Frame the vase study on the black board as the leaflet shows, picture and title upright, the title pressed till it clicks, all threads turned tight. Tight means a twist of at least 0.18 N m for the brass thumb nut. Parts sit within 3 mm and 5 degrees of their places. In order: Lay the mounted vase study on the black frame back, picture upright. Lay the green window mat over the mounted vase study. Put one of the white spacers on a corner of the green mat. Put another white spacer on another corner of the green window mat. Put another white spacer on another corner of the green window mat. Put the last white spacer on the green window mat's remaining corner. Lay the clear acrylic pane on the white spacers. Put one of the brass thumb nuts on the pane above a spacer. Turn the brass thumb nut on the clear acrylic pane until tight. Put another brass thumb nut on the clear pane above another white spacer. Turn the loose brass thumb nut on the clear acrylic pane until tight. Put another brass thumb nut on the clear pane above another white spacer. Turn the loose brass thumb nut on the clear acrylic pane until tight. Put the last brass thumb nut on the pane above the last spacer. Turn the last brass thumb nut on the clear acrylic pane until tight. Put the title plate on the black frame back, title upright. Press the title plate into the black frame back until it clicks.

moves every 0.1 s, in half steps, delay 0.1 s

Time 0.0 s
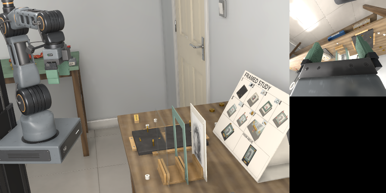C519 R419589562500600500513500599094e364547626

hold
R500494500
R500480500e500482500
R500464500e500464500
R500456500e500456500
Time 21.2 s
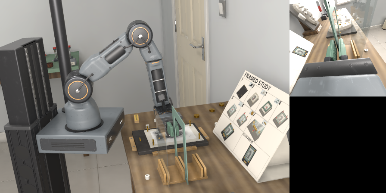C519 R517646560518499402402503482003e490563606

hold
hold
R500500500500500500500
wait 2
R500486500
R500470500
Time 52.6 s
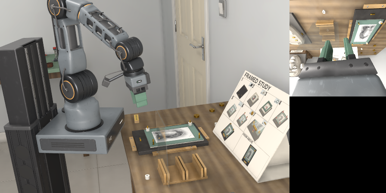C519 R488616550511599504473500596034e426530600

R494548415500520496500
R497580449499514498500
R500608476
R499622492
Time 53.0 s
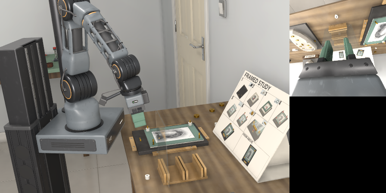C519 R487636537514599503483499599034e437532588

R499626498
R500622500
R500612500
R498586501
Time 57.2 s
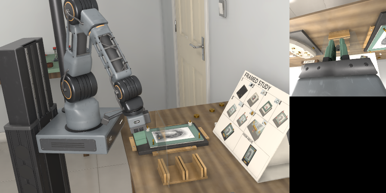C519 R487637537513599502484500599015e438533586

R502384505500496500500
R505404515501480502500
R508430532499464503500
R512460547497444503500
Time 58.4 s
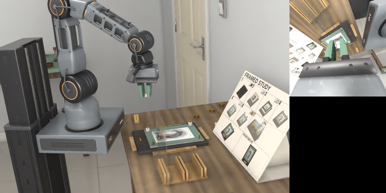C519 R494612571499600507400499508015e423530602

R515496568507424501500
R515500568507424501500
R515508561507428501500
R511532548507444501500
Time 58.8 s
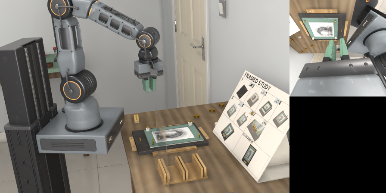C519 R497614587492599510415498447015e425530601

R509562533506464499500
R506592517504482498500
R502612505502494499500
R500620500
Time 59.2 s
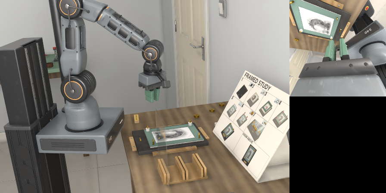C519 R498635591491599511423500436015e436531598

R499622498
R499616498
R499606498
R499580498
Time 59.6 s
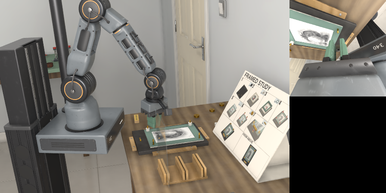C519 R498658590491599511423500437015e457537594

R499552498
R500524500
hold
hold
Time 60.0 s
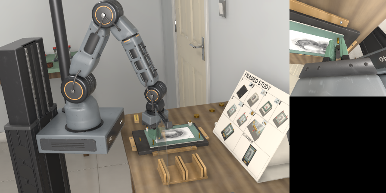C519 R498665590491599511422500437015e463540592

hold
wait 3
R500506500
R501512502
R501514502
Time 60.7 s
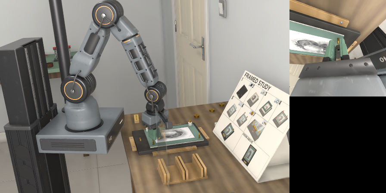C519 R498666591491599511422500437015e465541592

R500512500
R500510500
R500510500
hold
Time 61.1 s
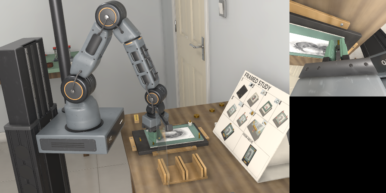C519 R498668591491599511423500437015e467542592

hold
hold
R498506501
R497510503
R499510503
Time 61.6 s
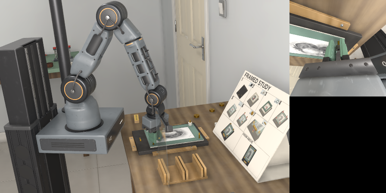C519 R498669591491599511422500437015e468543592

R500506500
R502504499
R503504497
R502508499
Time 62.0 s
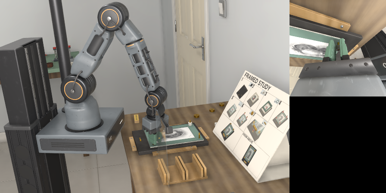C519 R498670591491599511422500437015e469543591

R499512503
R498514501
R498516501
R500510500
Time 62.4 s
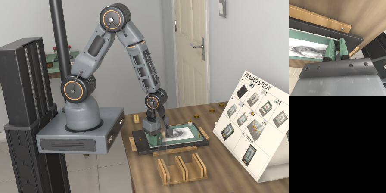C519 R498674591491599511422500437015e471545591

hold
hold
R500502500498500501511
hold
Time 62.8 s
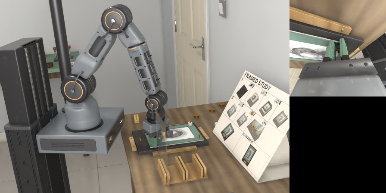C519 R498674591491599511422500437015e472545591

R500502500500500500500
hold
hold
R501500502
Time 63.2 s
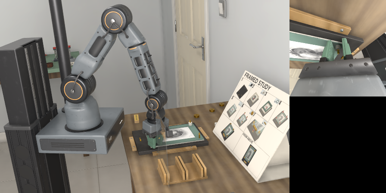C519 R498674590491599511422500437025e472545591

hold
hold
R501486502500500500509
R504468505
R523458516500506500500
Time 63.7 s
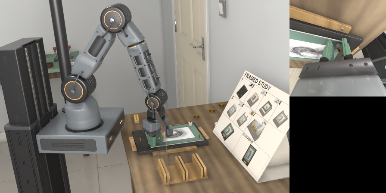C519 R498670591491599511422500437026e469543592

R544460530497514499500
R567474547496520500500
R584492559496526500500
R593502565497530497500
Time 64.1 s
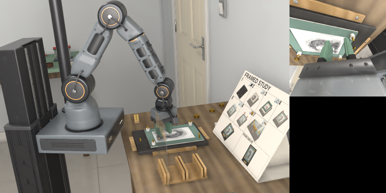C519 R512665601493599509414498449034e470543598

R597504568497530497500
R597506568495530498500
R598506567495530498500
R598506566497530497500
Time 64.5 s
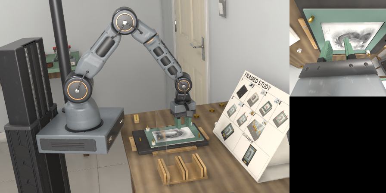C519 R533666616496600506405498470034e480552606

R596504566497530497500
R596506566495530498500
R596506566495530498500
R592506564497530497500
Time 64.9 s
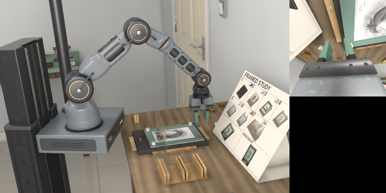C519 R554667631498600502400498493034e490565614

R585504558497528497500
R564504544497520497500
R541504528499512498500
R521502512499506498500
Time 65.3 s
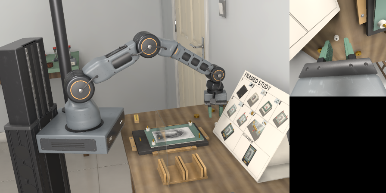C519 R568667641499600500400499509034e496578620

hold
hold
hold
hold
hold
